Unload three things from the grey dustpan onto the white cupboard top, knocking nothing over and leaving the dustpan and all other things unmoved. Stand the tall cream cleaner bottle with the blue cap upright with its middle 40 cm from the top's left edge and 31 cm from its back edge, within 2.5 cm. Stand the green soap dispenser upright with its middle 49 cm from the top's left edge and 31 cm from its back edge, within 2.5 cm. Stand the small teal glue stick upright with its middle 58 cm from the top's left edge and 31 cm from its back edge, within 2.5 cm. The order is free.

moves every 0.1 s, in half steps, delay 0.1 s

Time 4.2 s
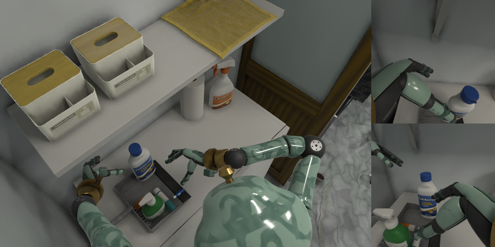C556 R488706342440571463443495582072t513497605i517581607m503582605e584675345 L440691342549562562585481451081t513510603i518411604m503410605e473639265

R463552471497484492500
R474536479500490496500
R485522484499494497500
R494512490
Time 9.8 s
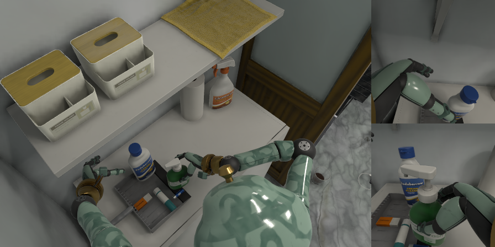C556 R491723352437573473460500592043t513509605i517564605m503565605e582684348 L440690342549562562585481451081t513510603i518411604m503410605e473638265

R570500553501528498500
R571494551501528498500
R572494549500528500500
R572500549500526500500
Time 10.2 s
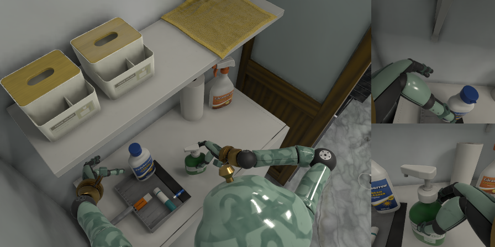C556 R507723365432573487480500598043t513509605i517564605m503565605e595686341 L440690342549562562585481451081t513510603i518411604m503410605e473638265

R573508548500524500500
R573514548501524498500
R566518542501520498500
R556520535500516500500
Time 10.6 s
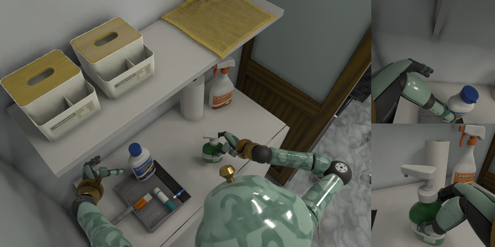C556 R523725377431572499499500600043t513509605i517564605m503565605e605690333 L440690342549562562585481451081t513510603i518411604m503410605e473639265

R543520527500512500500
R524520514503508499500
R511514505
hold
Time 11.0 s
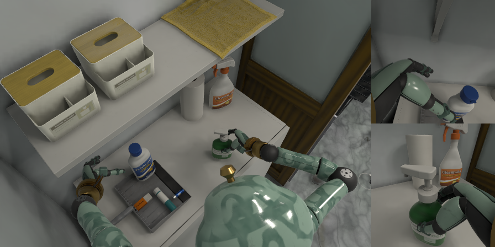C556 R531730382431572505506500600043t513509605i517564605m503565605e608692329 L440691342549562562585481451081t513510603i518411604m503410605e472639265

hold
hold
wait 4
R497504496
R497512496497500501500
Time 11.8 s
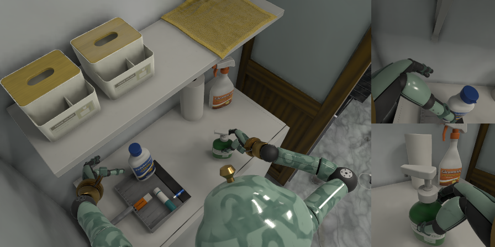C556 R531730383431572505506499600043t513509605i517564605m503565605e608692329 L440691342549562562585481451081t513510603i518411604m503410605e472639265

R497514496
R499512497
R499510497
R499510497t501519497i500488498m501494499
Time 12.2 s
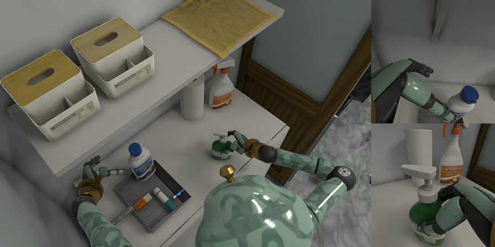C556 R531733382431572504506501600043t513509605i517564605m503565605e607692330 L440691342549562562585481451081t513510603i518411604m503410605e472639265

Rt500506500i500496500m500498500
R499502497t500499500i500501500m500501500
R499502497t500498500i500502500m500502500
Rt500497500i500503500m500503500
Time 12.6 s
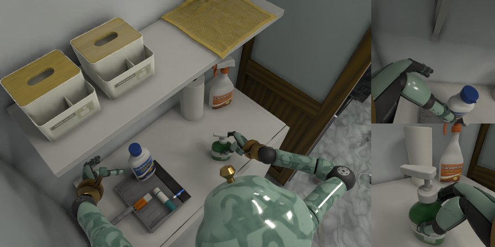C556 R531734382431572504506501600045t512508605i518565605m503566606e607692330 L440690342549562562585481451081t513510603i518411604m503410605e472639265

Rt500496500i500504500m500504500
Rt500489500i500513500m500512500
Rt500488500i500516500m500515500
Rt500492500
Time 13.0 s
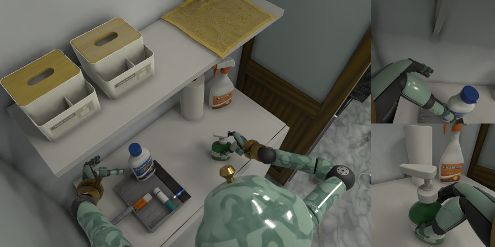C556 R531735383431572504506501600056t513503605i518571606m503572606e607692330 L440691342549562562585481451081t513510603i518411604m503410605e472639265

hold
R502498496
R508492497
R517482497
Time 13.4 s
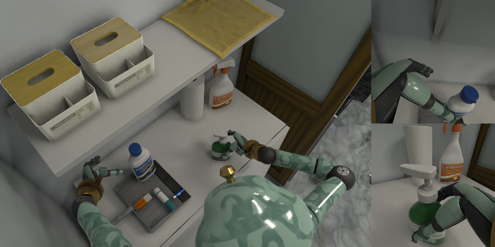C556 R531735382431572504506501600077t512494605i518584605m503584605e607692330 L440690342549562562585481451081t513510603i518411604m503410605e472639265

R529470496
R536460495
R533454496505494498500e519498474
R527452499513486495500t500501500
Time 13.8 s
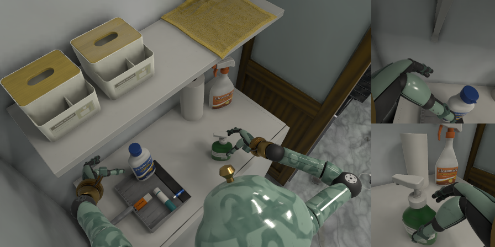C556 R537729382431572504506501600077t512495605i518584605m503584605e611693324 L440691342549562562585481451081t513510603i518411604m503410605e472639265

R518444504519480491500t500504501i500497501m500499500
R509438504522476491500t500502500i500497500m500497500
R499438502525474490500t500503501m500499500
R491440496527476490500t500509501i500494501m500497500
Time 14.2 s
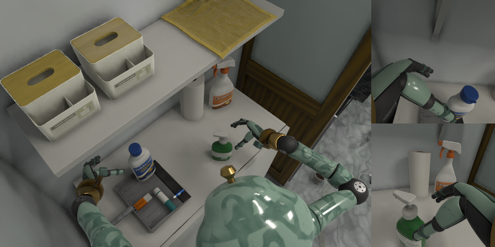C556 R541717383434575504492488599073t513497605i518582606m503583605e613693321 L440691342549562562585481451081t513510603i518411604m503410605e472638265

R477448487527476490500t500502499i500497500m500496500
R468458478527476490500t500500499m500495500
R462470473527476490500t500497499m500496500
R459482470527476490500t500501499i500498499m500495500
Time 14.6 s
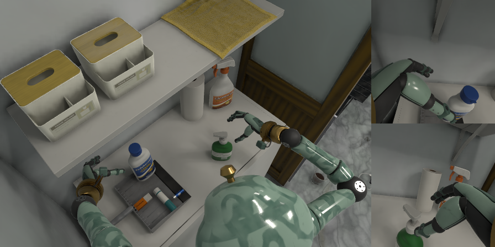C556 R537706382439579507473470592064t513501605i518577606m503579605e612692322 L440691342549562562585481451081t513510603i518411604m503410605e472638265

R458490467527476490500
R459496465527476490500t500503500i500497500m500496500
R459502465527476490500t500505500i500496500m500497500
R459506465527476490500m500499499
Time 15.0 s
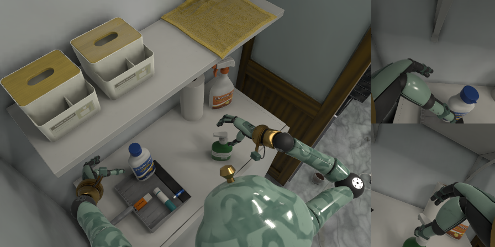C556 R528703375443581513454456577060t513502604i518575605m503574605e611691325 L440691342549562562585481451081t513510603i518411604m503410605e472638265

R461510466525476490500t500511500i500492500m500497499
R465514466525476490500t500504500i500496500m500496500
R467518467526476488500t500501500i500499500m500499501
R467520467526476488500t500505499i500496499m500497500
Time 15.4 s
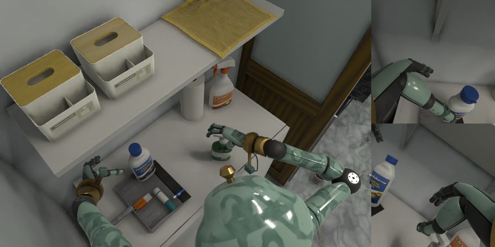C556 R520705369447583520438447558046t513510605i518568605m503570605e609690327 L440691342549562562585481451081t513510603i518411604m503410605e472638265

R469520468524474487500t500502500i500498500m500497500
R469522468523474489500t500504500i500496500m500498500
R471524468523476489500t501511499i500492500m500495500
R471524468524476487500t500503500i500498500m500499500
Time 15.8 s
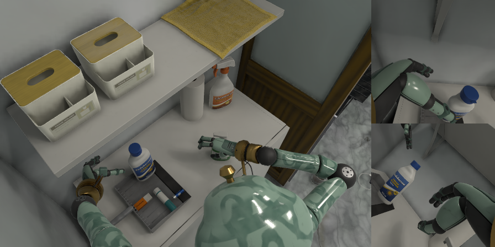C556 R513710363451583525424445534041t513513604i518566605m503567605e606689331 L440691342549562562585481451081t513510603i518411604m503410605e472638265

R471524468522474486500t500498500i500502500m500499500
R471524468522474486500
R472524471522474486500
R471524468522474486500
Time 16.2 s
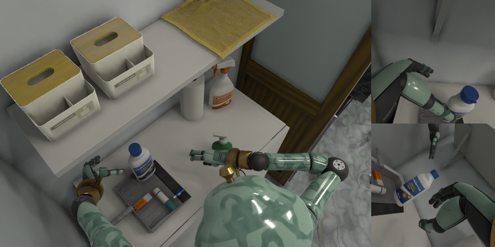C556 R507715357454583531415449509038t513515604i518565605m503566605e602688336 L440691342549562562585481451081t513510603i518411604m503410605e472638265

R471522468520474485500
R471522468520474485500
R471522468520474485500
R469522468520472485500
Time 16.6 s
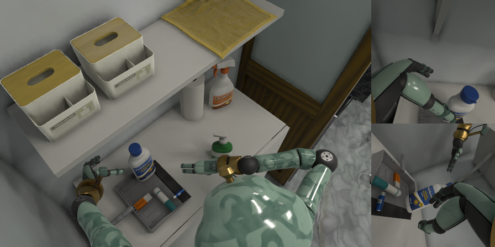C556 R501721351456583535410459484040t513513604i518565605m503566605e595687341 L440691342549562562585481451081t513510603i518411604m503410605e473638265

R469524468520472485500
R469524468520474485500e442474524
R467524467519474487500e437464521
R468526465521472488500e432464517
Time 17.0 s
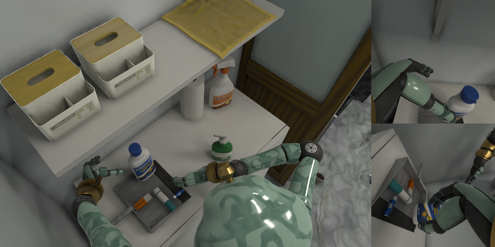C556 R494726344458582539412474460040t513513604i518565605m503566605e585683347 L440691342549562562585481451081t513510603i518411604m503410605e473638265

R467528462521472488500e431468514
R467530462519474487500e425472509
R469528463517478488500e425478504
R471524468515482492500e433484502
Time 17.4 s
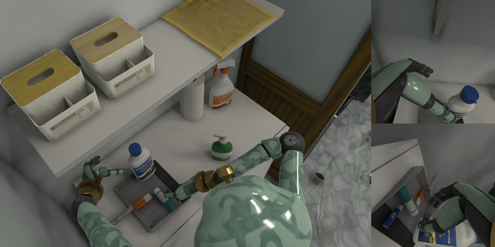C556 R487732337457579543421490440040t513513604i518565605m503566605e570676350 L440691342549562562585481451081t513510603i518411604m503410605e473639265

R477520474511486494500e449494500
R486514482506490496500e466496497
R494506490503496499500
hold
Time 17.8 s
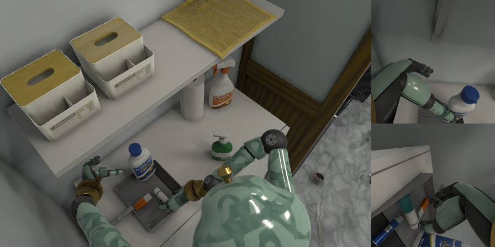C556 R481736332456578545428500431040t513513604i518565605m503566605e559674350 L440691342549562562585481451081t513510603i518411604m503410605e473638265

hold
hold
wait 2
R503502499
hold
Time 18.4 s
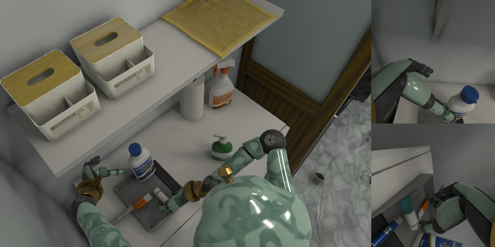C556 R481737332456578546428500431040t513513604i518565605m503566605e558674350 L440691342549562562585481451081t513510603i518411604m503410605e473638265

hold
hold
R496508503
R492516507t500501500
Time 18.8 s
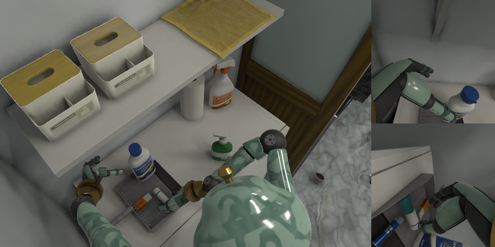C556 R481737332456578546428500431040t513513604i518565605m503566605e558674350 L440691342549562562585481451081t513510603i518411604m503410605e473638265

R487526514i500499500m500499500e478510501
R480534519i500499500m500499500
R479536521t500505500i500497500m500498500
R483532518t499500500i500500501m499500500
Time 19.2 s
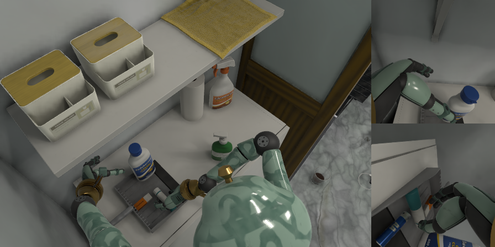C556 R477743336456578545428500431038t513514604i518565605m503565605e555677350 L440691342549562562585481451081t513510603i518411604m503410605e473638265

R487526514t500504500i500497500m500498500
R491520509t500503500i500496500m500496500
R496510505t500504500i500494500m500495500
R498504499t500504500i500494500m500495500
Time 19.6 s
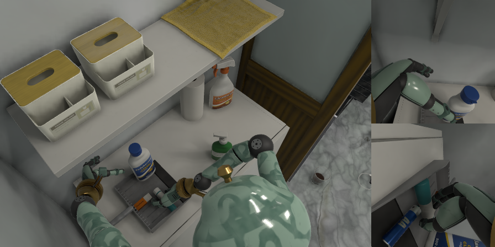C556 R475749339456578545428500431031t513518604i518561605m503562605e552682351 L440691342549562562585481451081t513510603i518411604m503410605e473638265

Rt500504500i500494500m500495500
R501500498t500504500i500494500m500495500
Rt500504500i500494500m500495500
Rt500499500i500499500m500495500
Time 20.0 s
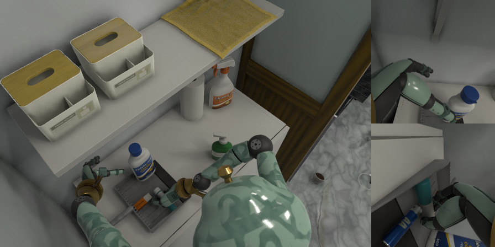C556 R474749340456578546428500431022t513521605i518555606m503556605e552683351 L440691342549562562585481451081t513510603i518411604m503410605e473638265

Ri500500499m500495500
Rt500504499i500495499m500500499
Rt501510498i500492498m500500499
Rt501511498
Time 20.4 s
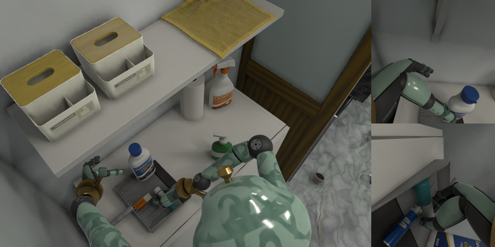C556 R474749340456578546428500431021t513520605i518554606m503553605e552683351 L440691342549562562585481451081t513510603i518411604m503410605e473638265

Rm500499500
hold
R501498498i499493498m500498499
R500490500
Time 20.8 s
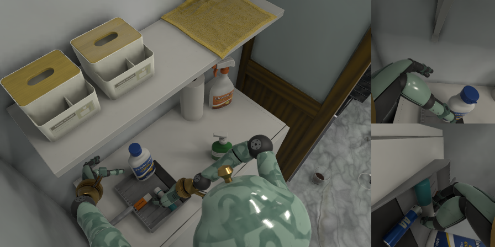C556 R474749340456578546428500431020t513521605i518554606m503554605e552683351 L440691342549562562585481451081t513510603i518411604m503410605e473638265

R500478500
R500462500t501510498
R499450502i500492498
R503450508494506504500
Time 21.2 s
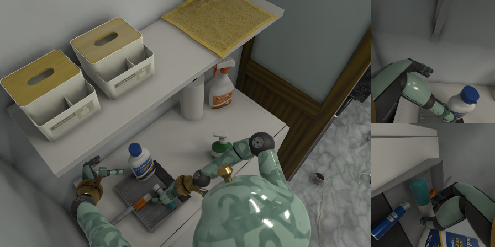C556 R474743340456578546428500431020t513521605i518554606m503553604e552678350 L440691342549562562585481451081t513510603i518411604m503410605e473638265

R510452516489514508500
R518454524486518511500
R523458531484522515500
R526462534484524515500
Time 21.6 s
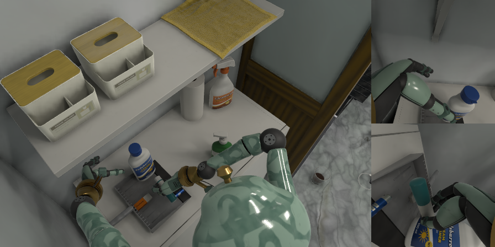C556 R476732345456579544421489440020t513521605i518553606m503554605e558671349 L440691342549561562585481451081t513510603i518411604m503410605e473638265

R525466532486524516500
R523470531485522517500
R523472531483522516500
R524474529484524515500
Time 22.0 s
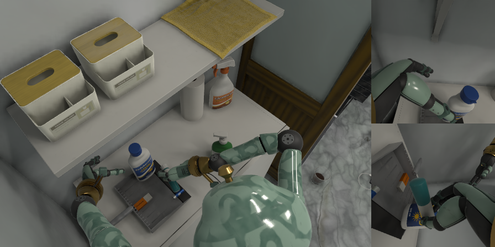C556 R481725352454578542414472457020t513521605i518553606m503554605e570674349 L440691342549562562585481451081t513510603i518411604m503410605e473638265

R525476527484524515500
R522476528483522516500
R522476528485522517500
R523478526486522516500
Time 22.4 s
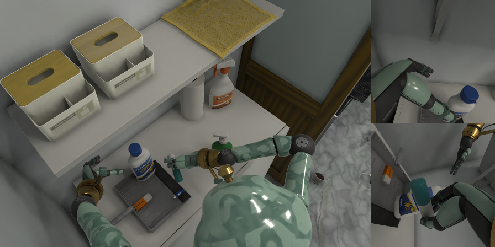C556 R486720359451578540413458476020t513521605i518553606m503554605e579678348 L440690342549562562585481451081t513510603i518411604m503410605e473638265

R523478526484522515500m501499501
R522478528483522516500e526524492
R522478528483522516500e521526492
R524478529483522516500
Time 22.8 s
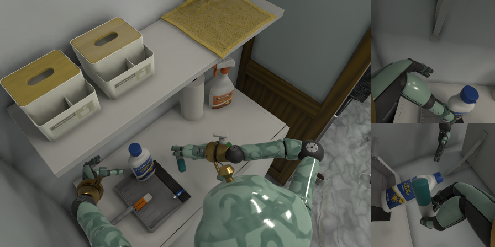C556 R491715366449577539416445497020t513521605i518553606m504554606e587683346 L440690342549562562585481451081t513510603i518411604m503410605e473638265

R523478526483522516500
R523480526482522516500
R522480528482522516500
R522478528484522515500
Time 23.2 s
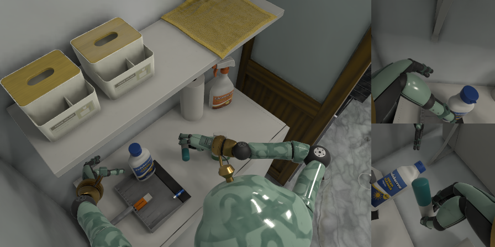C556 R497711372446575537425437519020t512521605i518553606m504554606e592686343 L440690342549562562585481451081t513510603i518411604m503410605e473638265

R522478528484522515500
R525480527482522516500
R525480527482522516500
R526480530482522516500
